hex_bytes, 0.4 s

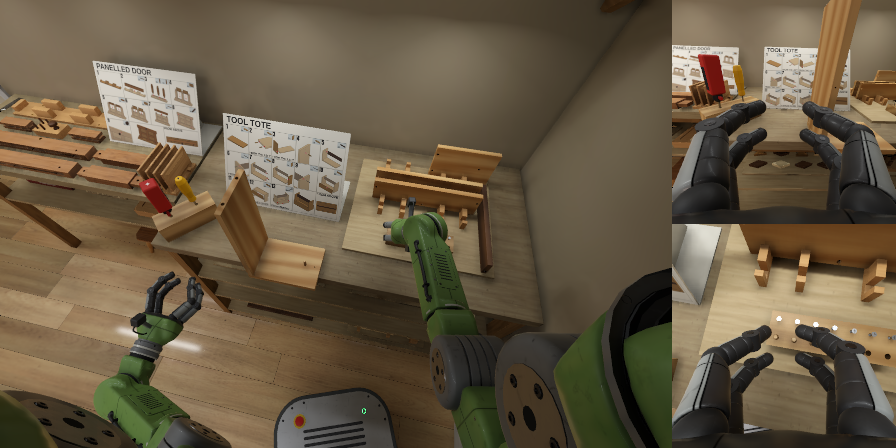R 193 783 494, -1 85 53, 100 3 -2, 26, tips 18 -21 147, 18 21 147, -18 21 147, -18 -21 147. L -384 724 305, 22 2 97, 97 -1 -22, 40, tips 19 28 146, 18 -28 147, -18 -28 146, -18 28 147. Base. Camera 1663, 0 83 56, 100 0 0

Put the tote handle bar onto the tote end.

911CBD84178092E86BCC3800800800800800800800800800800800800800800800800800800AE1800800800800800800800800800800800800800800800
